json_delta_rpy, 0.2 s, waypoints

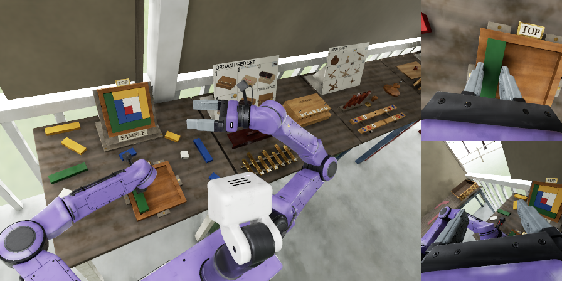R 414 -154 470, 63 73 -26, 69 -68 -24, 94. L 475 -1 58, 31 -4 -95, -13 -99 0, 32. Base. Camera 51 189 1003, 39 -49 -78, -56 -80 22

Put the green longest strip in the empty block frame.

{"right": {"position": {"x": -0.2, "y": 0.9, "z": 0.2}}, "left": {"position": {"x": 0.9, "y": -1.8, "z": -9.1}, "rotation": {"roll": -0.4, "pitch": -0.3, "yaw": 0.0}, "grip": 0.24}}
